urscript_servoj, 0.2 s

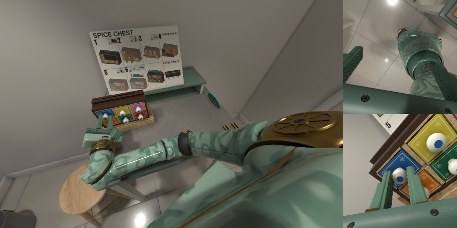R joints 48 1 -74 95 -13 -121 -27, 549 -12 946, 94 -33 0, -28 -78 -56, 22. L joints 143 71 -100 139 165 -124 112, 307 275 1086, 0 0 -100, 0 -100 0, 110. Torso joints 271. Base. Head -37 49. Camera 156 -47 1304, 53 -40 -75, -61 -80 0
servoj([0.8327, 0.0215, -1.2838, 1.6509, -0.2268, -2.1202, -0.4706]) # right
rq_move(203) # right
servoj([2.4906, 1.2432, -1.7533, 2.4173, 2.8728, -2.1567, 1.9534]) # left
rq_move(0) # left
set_torso([0.271])
set_base([0.000, 0.000, 0.0000])
set_head([-0.6500, 0.8465])

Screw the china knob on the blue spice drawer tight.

servoj([0.7520, -0.0028, -1.1982, 1.6569, -0.3674, -2.0058, -0.0903]) # right
rq_move(212) # right
servoj([2.4894, 1.2428, -1.7536, 2.4173, 2.8713, -2.1558, 1.9528]) # left
set_base([0.000, 0.000, -0.0001])
set_head([-0.6478, 0.8464])
